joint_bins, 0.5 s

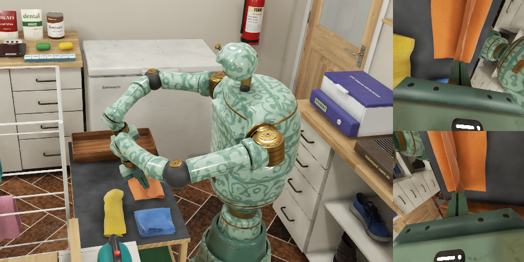R joints 89 42 -98 90 144 -118 -3, 424 -236 62, -47 -1 -88, 88 1 -47, 2. L joints 85 6 -91 72 140 -115 15, 425 -7 64, -42 0 -91, -91 0 42, 2. Torso joints 319. Base. Camera 712 1371 1132, -28 -82 -50, -96 28 8

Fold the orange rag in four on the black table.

114 109 127 87 130 123 109 0 115 115 129 89 122 124 105 0 128 128 128 128
